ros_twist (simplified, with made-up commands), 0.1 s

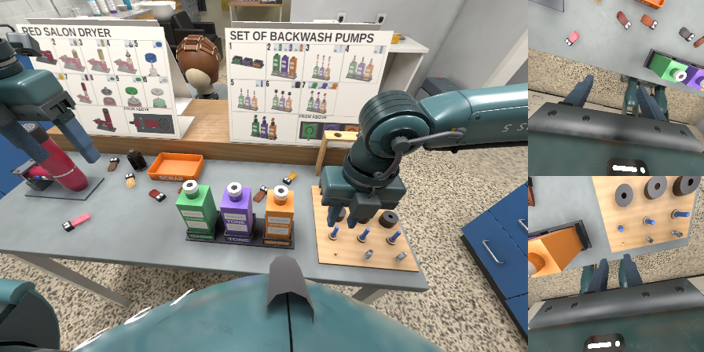R 328 -122 130, 0 0 -100, 1 -100 0, 28. L 331 351 257, 1 0 -100, 6 -100 0, 76. Base. Head 5 46. Camera 110 7 465, 69 6 -72, 9 -100 0

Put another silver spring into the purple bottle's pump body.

right_twist: {linear: {x: -0.018, y: -0.175, z: -0.140}, angular: {x: 0.02, y: 0.04, z: 0.00}}
right_gripper: {position: 0.028}
left_twist: {linear: {x: 0.000, y: 0.000, z: 0.000}, angular: {x: 0.00, y: 0.00, z: 0.00}}
left_gripper: {position: 0.076}
cmd_vel: {linear: {x: 0.000, y: 0.000}, angular: {z: 0.00}}
head: {pan: 0.00, tilt: 0.00}
